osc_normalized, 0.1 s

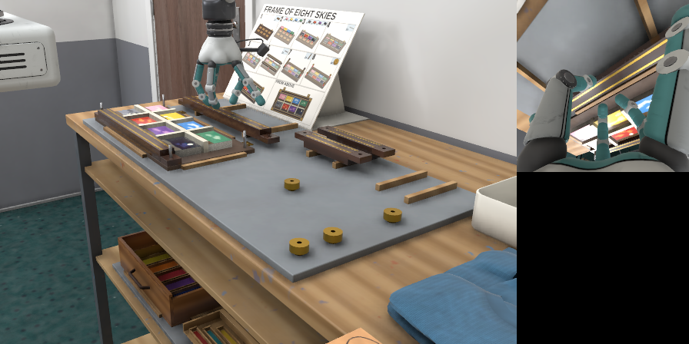R 605 237 74, 0 0 -100, -100 1 0, 43, tips 0 -30 147, 113 -37 129, 17 24 147, -17 23 146, -111 -36 131. Base. Camera -13 -855 369, 51 78 -36, 83 -55 0

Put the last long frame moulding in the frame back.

[0.000, 0.001, -0.013, 0.000, 0.000, 0.000, 0.46, 0.000, 0.000, 0.000, 0.000, 0.000, 0.000, 0.000, 0.000, 0.000, 0.000, 0.000, 0.000, 0.000, 0.000, 0.000, 0.000, 0.000, 0.000]
